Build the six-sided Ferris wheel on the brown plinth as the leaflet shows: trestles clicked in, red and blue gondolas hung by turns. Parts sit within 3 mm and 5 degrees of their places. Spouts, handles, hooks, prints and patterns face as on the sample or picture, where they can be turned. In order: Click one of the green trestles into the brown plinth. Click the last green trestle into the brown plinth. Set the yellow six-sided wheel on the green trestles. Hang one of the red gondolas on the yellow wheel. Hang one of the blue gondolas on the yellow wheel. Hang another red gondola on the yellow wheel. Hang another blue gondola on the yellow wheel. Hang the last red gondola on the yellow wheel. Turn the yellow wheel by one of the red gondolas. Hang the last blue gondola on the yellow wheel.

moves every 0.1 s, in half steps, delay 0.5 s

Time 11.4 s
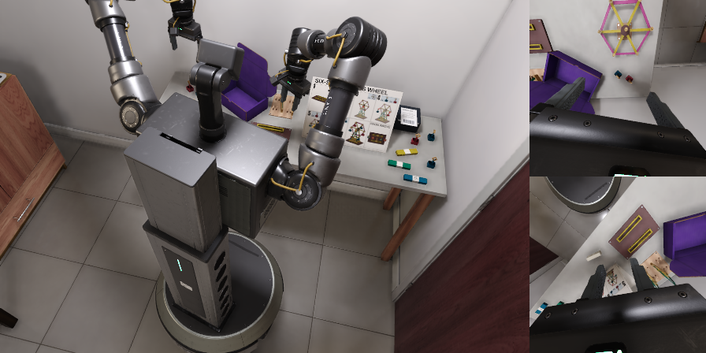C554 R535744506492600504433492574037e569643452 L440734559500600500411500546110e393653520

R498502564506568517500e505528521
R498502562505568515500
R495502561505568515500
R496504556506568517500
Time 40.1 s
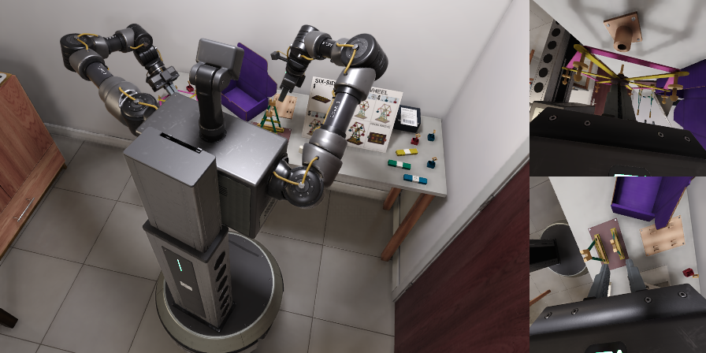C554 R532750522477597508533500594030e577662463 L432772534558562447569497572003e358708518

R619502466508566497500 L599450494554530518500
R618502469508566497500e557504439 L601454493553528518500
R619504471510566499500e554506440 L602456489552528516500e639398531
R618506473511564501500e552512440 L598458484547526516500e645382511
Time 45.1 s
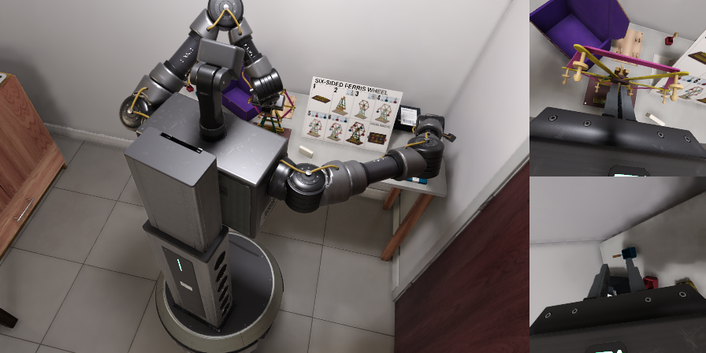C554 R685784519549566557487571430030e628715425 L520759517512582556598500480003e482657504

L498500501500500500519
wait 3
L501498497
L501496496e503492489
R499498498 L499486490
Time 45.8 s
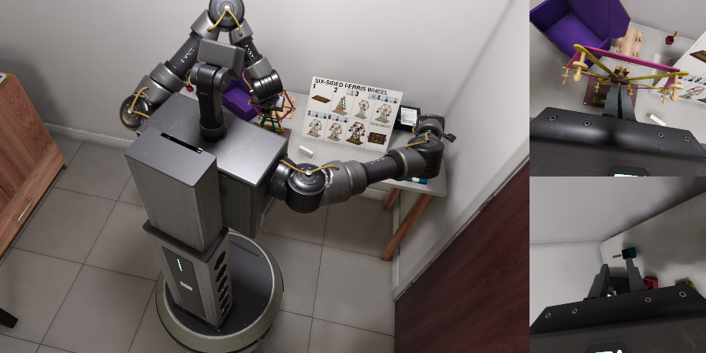C554 R685784519549566557487571431030e628715425 L520760516512582556598500480003e482657504

L496474482
L496458474500504500512
R500500500 L498442469503512501500
L503428478503524501500
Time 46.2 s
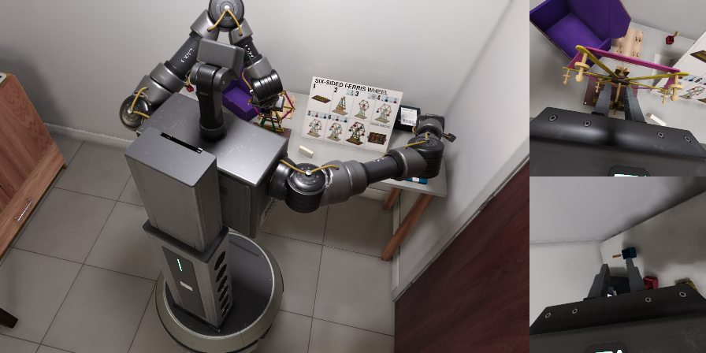C554 R685784519549566557487571430030e628715425 L520760516512582556598500480022e482657504

L512416492503538501500
L520416521504548501500
L525424551505554503500e397476551
R499498503 L529446575504552501500e395502571
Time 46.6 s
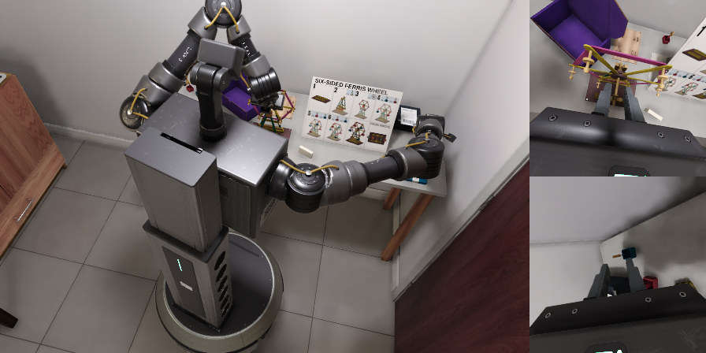C554 R685784518549566557487571431030e628714425 L520754512513582556598500478023e481653501

L528468590504548501500e405526582
L529492598504546501500e419546586
L530510602504544501500e432560582
L534526601504540501500
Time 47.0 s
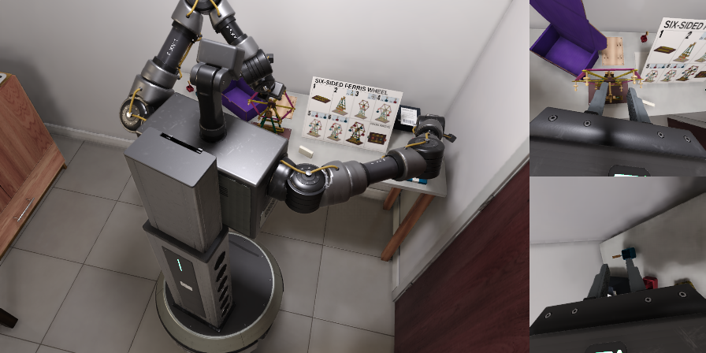C554 R685784518549566557487571431030e628715425 L523737513527581553588502452034e469643501

L536540595504538501500
R500500500 L543552589504538501500
L546562582504538501500
L553568571504536501500e518576536
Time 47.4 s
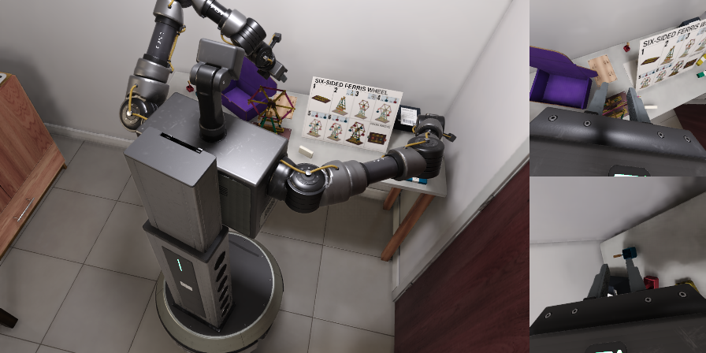C554 R685783519549566557487571431030e628714425 L528732531542580543568504426034e450646516

L558572561504534499500e534572527
L565576548504532499500
L570578540504530501500
L576582532503526501500
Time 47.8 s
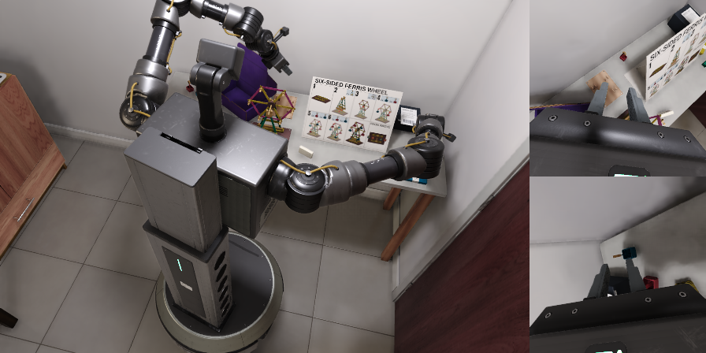C554 R685783519549566557487571430030e628714425 L536740549551579533546507412034e443661530

R502500499 L580580524502520499500
R500500500 L575578517502512499500
L569570511
L561562505500502500500
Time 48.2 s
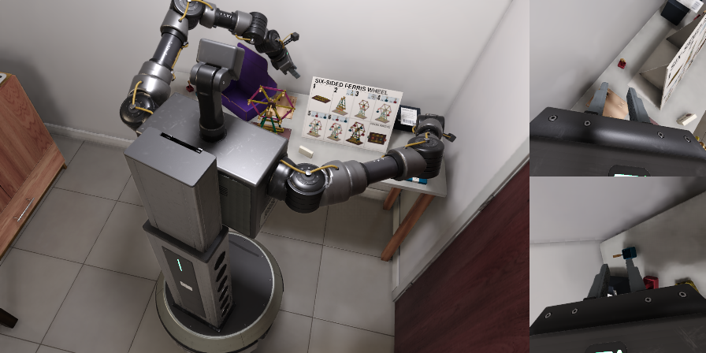C554 R685783519549566557487571430030e628714425 L547754561558578523525509404034e448675535

L554554503
R501500497 L545546502
L534534501
L522524501
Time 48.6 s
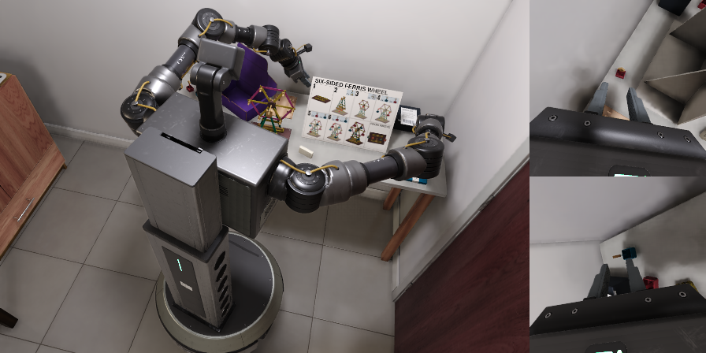C554 R685784519549566557487571430030e628715425 L562770567560578517513511401034e463691535

L511512501
L504506501
L502502499
hold
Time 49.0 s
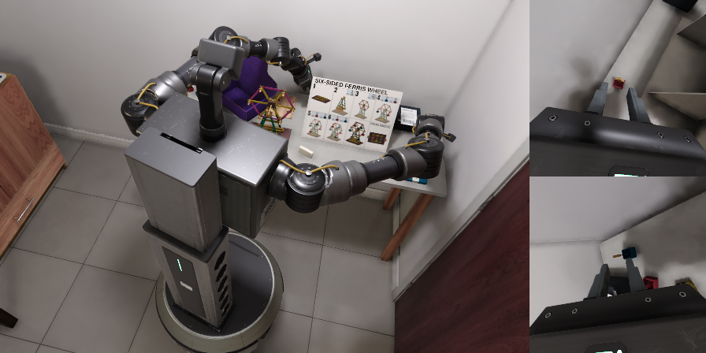C554 R685784519549566557487571430030e628715425 L572780568560579516513510401034e476703530

hold
hold
hold
R499498503 L498500501
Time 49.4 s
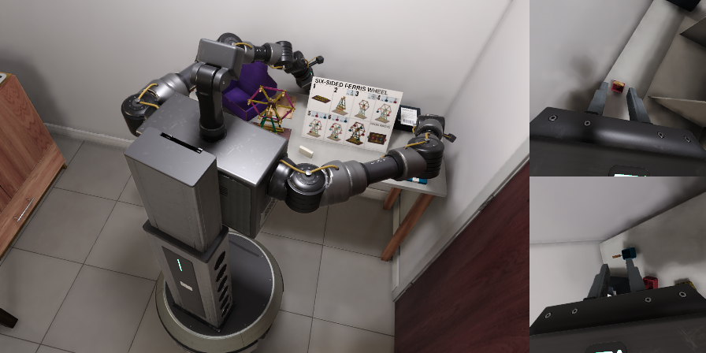C554 R685784518549566557487571430030e628715425 L574782569560578516513511401034e480707527

hold
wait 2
L500500500
L502502499
L506508500
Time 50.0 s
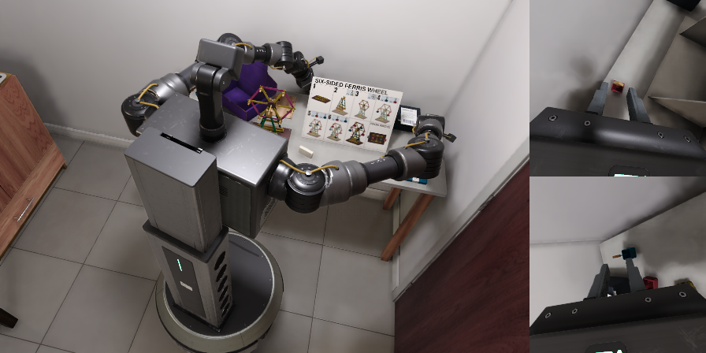C554 R685784519549566557487571430030e628715425 L574782568560578516513511401034e480707527

L511514501500502500500
L515520501
L518522504
L516522503
L513516502
L507510502
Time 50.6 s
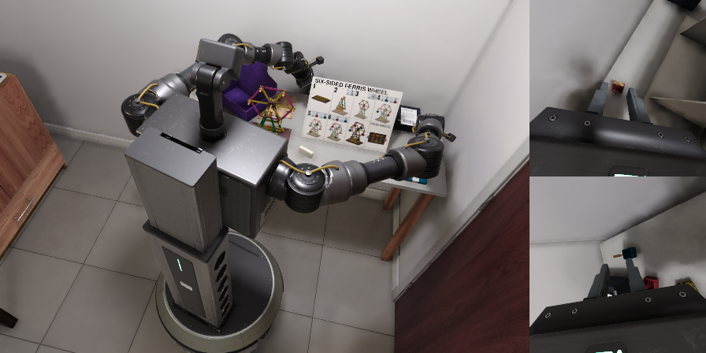C554 R685783519549566557487571430030e628715425 L575783569560578516513511401034e480708527

L503504503
hold
hold
hold
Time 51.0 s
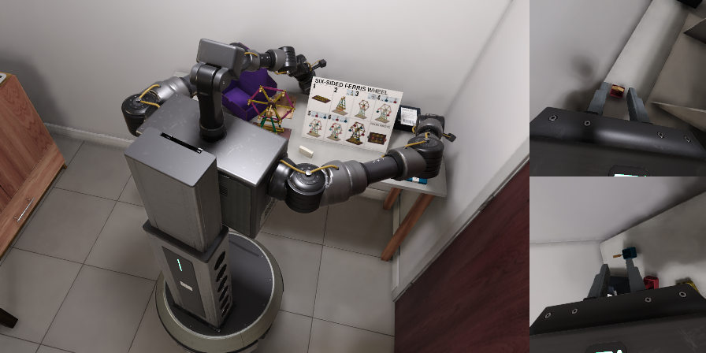C554 R685784519549566557487571430030e628715425 L578787569560579516512510401034e485714522

L499500498500500500484
R499500498 L501498497
L500498500
R500500500
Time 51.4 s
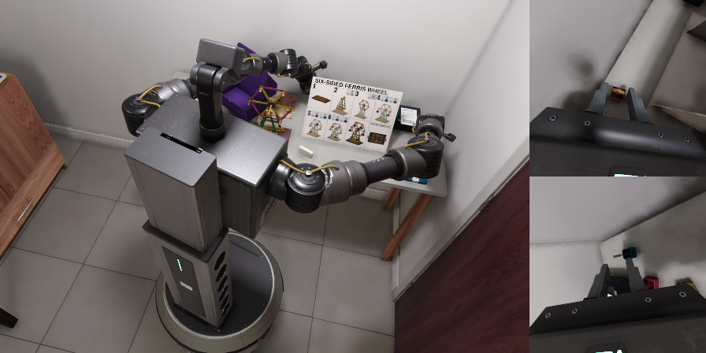C554 R685783519549566557487571430030e628715425 L579789570560578516512511401034e487717520

hold
hold
hold
L500498500
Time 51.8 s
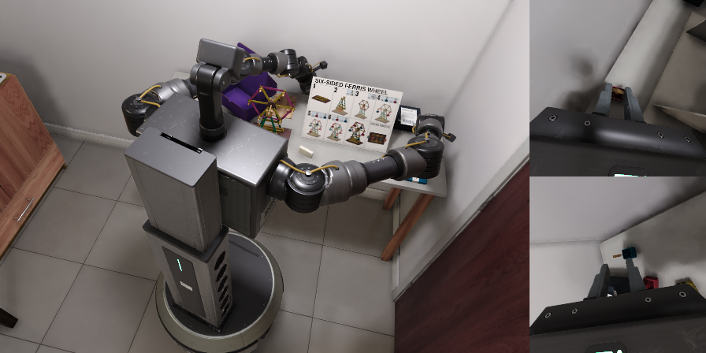C554 R685784519549566557487571430030e628715425 L579789569560578516512510401021e487717521

L500492500
L497480499
L492468501
L477454501
L460444499
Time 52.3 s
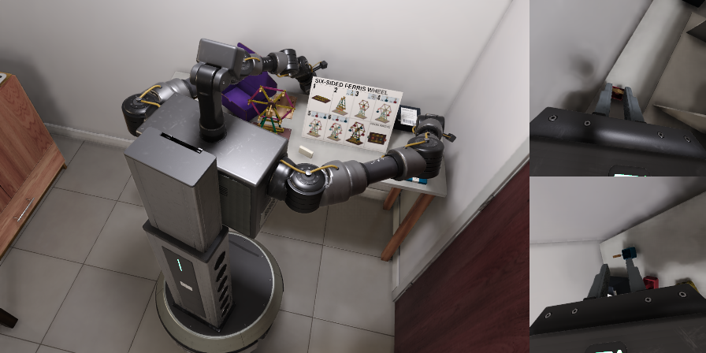C554 R685784519549566557487571430030e628715425 L579789569560578516512511401021e487717520

L441434494e417426555
L427430491
L419424485500498500500
L417424479498496501500
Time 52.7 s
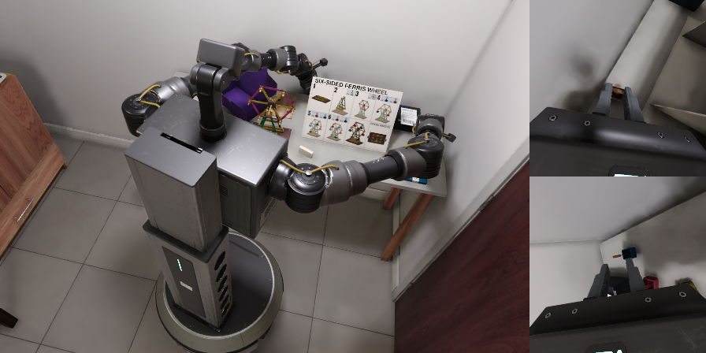C554 R685784519549566557487571430030e628715425 L578784569560578516512511401021e486713522

R499498498 L417422473498490501500
L420422470498486501500
L422422463500480500500
R500500500 L421420459500476500500e430422492
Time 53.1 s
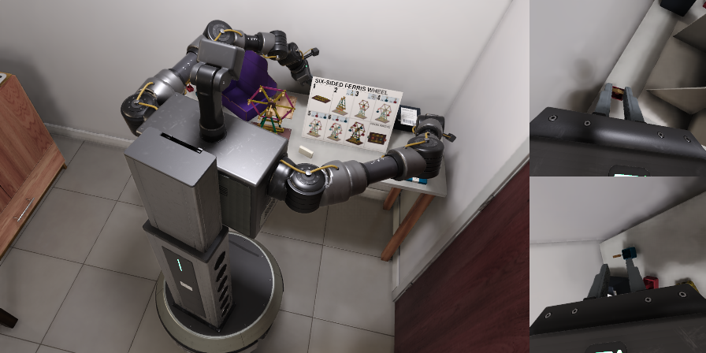C554 R685784519549566557487571430030e628715425 L568773569560578516512511401021e471699532

L425422453498474501500
L428422448498472501500
L432424441498470501500
L434426436499470503500
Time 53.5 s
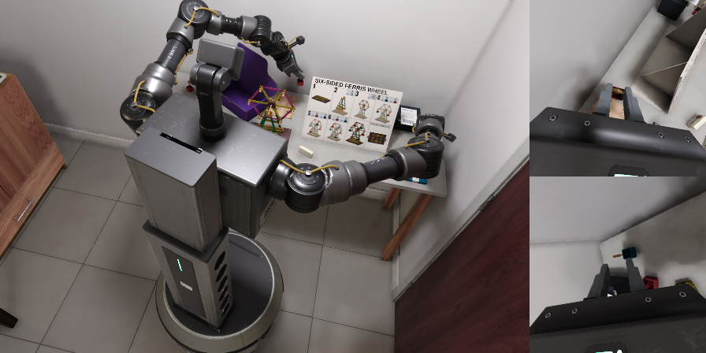C554 R685783519549566557487571431030e628715425 L550756563559578521520511403020e452684537

L437430431499470503500e484418453
L441436425499468503500e494416445
L443444418498466501500e508416436
L445454413498462501500e522418427
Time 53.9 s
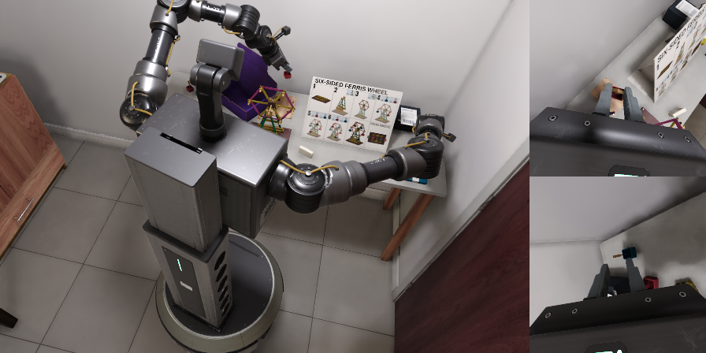C554 R685784519549566557487571431030e628715425 L535740553555578531538510408020e439669535

L448470408499458503500e542420416
L450488407499454503500e562428408
L454518412499450503500e585444406
L456544424501446502500e603458398
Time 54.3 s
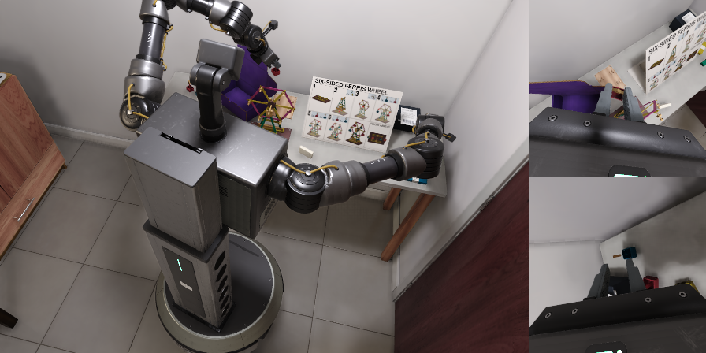C554 R685784519549566557487571430030e628715425 L523726539547578541556510418020e434654526

L459572446501446502500e616480406
L462590468500450500500e617510433
L467602490498458501500e611540473
R500500500 L472604505498466501500
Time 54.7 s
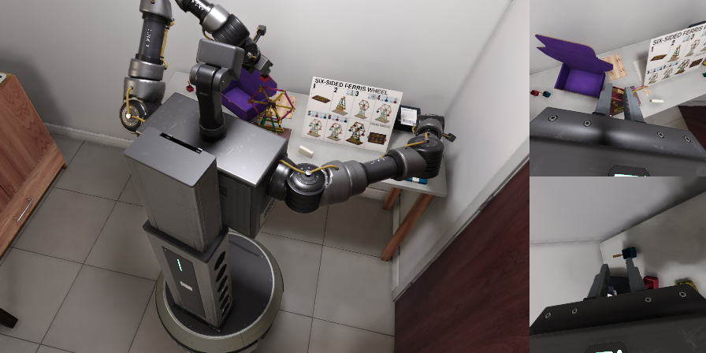C554 R685783519549566557487571431030e628715425 L512721521533578553577510437020e440638511

R499500503 L474596517498478501500
L480584522500488500500
L484566520
R499498498 L488548515
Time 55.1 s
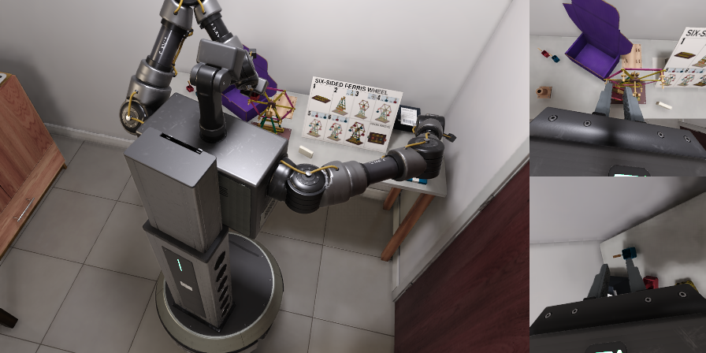C554 R685783518549565557487571431030e628715425 L504735511513578561594510467020e462634494

L494526508
L497512505
L499504503
hold
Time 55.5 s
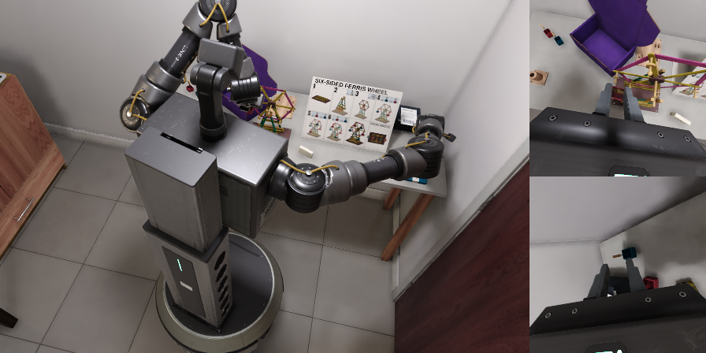C554 R685784519549566557487571430030e628715425 L500754515504578562597510480020e478646497

hold
hold
hold
L500500500
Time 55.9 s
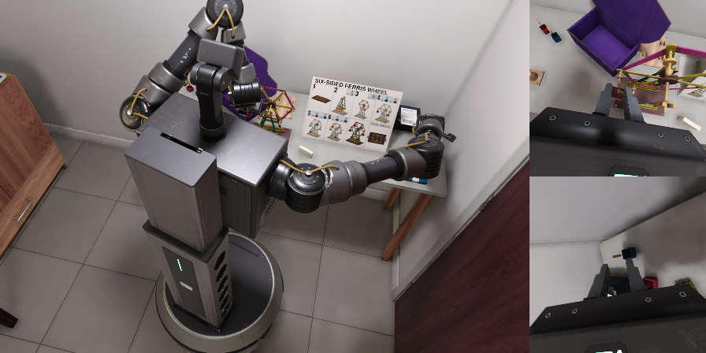C554 R685784519549566557487571431030e628715425 L499759516505578562597510480020e482652500

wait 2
R501500502 L498500501500498500500
R501502504 L499500503500494500500
R504506507 L500500506500490500500
R508512510 L504500511500486500500
R511516515500498500500 L503502516500488500500
R514520516 L504502518500492500500
R513518515 L503502516500496500500
R511512513 L502502512
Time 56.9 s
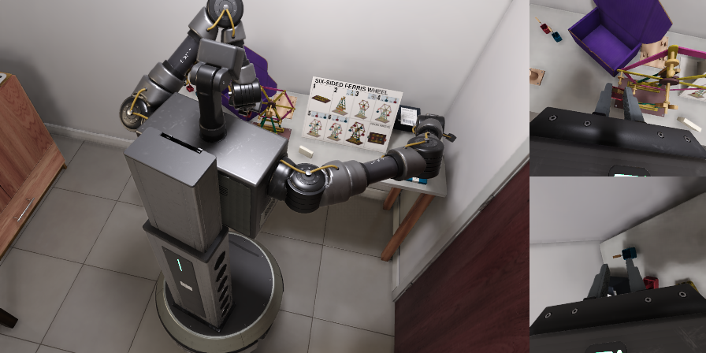C554 R685784519549566557487571431030e628715425 L498759517503578562598510482020e482653500

R505508509 L500502506
R503504503 L501504504
R502500499
L500502500
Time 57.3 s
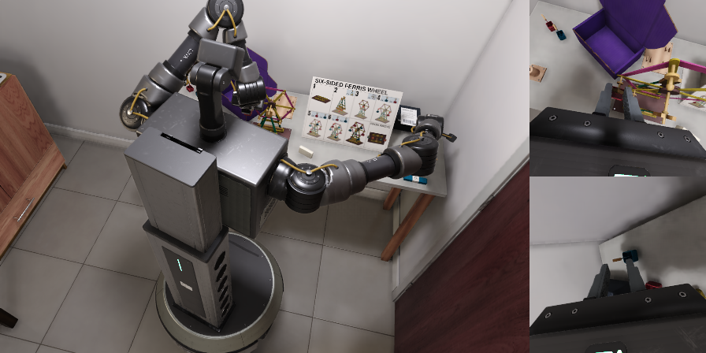C554 R687787521549566558487571430030e625718430 L499760519499578562599510489020e482654501

R498500501
R498500501500500500482
hold
hold
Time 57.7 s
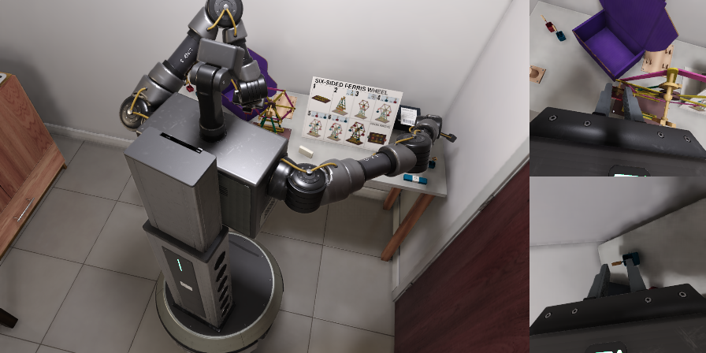C554 R689789523549566558487571430030e623720434 L499760521498578562599510490020e481654503

hold
hold
hold
R500496500
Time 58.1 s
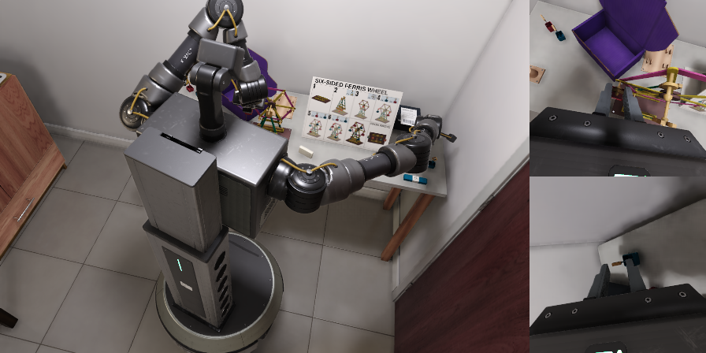C554 R689789523549566558487571430030e623721434 L500760521498578562599510490020e481655503

R500490500
R497478499
R494464496
R485452488
R472444480500498500500
R451438468500492500500
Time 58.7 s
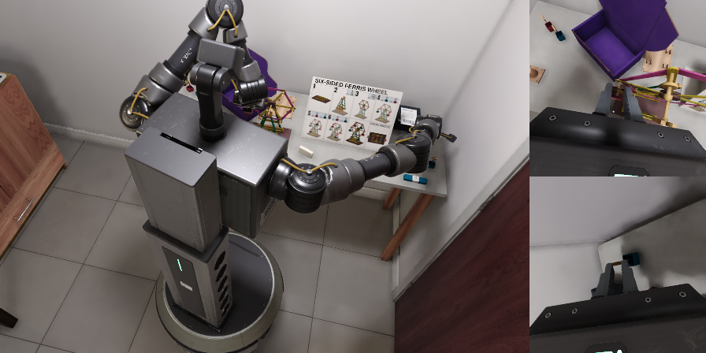C554 R689789523549566558487571430014e623720434 L500760521498578562599510490020e481655503

R434436461500484500500e531444416
R416440458500470500500
R401444462501460502500
R391452465499454503500
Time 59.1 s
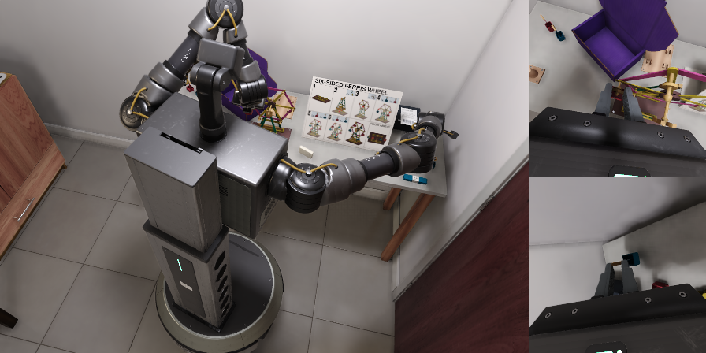C554 R688783522549566558487571430014e626716430 L500760521498578562599510490020e481655503

R385458467498454501500
R379464471500454500500
R375470474500456500500
R374476477501458502500e501488460
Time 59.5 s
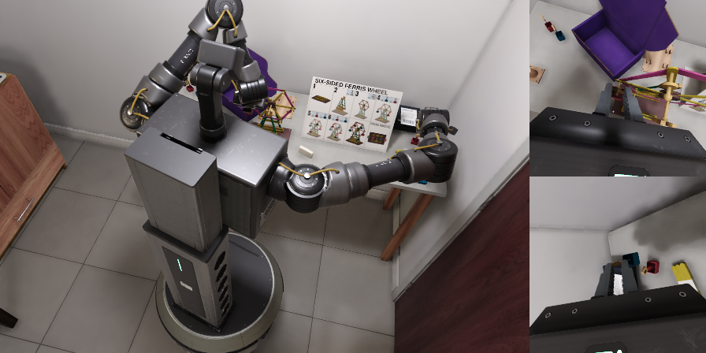C554 R675770515543565563495571430014e632706414 L500761521498578562599510490020e481655503

R373482481499460503500
R372488484499462503500
R368492485500462500500
R369496487500462500500 L500500500
